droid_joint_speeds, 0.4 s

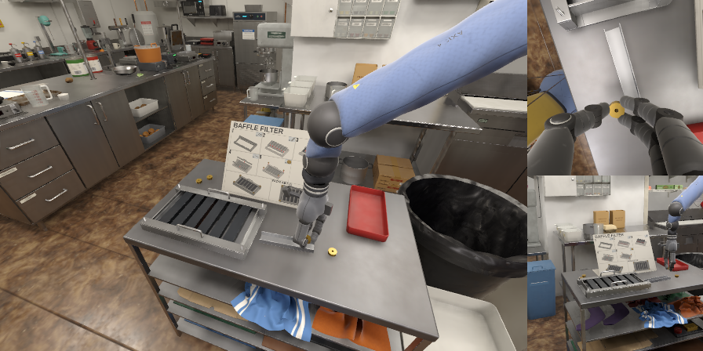R joints 132 36 -139 134 -52 11 -139, 559 -209 95, -1 1 -100, 72 -69 -1, 13, tips 0 -19 177, 15 17 178, -15 15 178. Torso joints 652. Head -9 35. Camera 143 -19 634, 80 -12 -58, -15 -99 0

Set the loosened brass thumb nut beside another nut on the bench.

[0.19, 0.45, -0.27, 0.05, -0.15, -0.05, 0.43, 1.00, 0.000, 0.000, 0.000, 0.000, 0.000, 0.000, 0.000, 0.000, 0.000, -0.001, 0.00, 0.00]
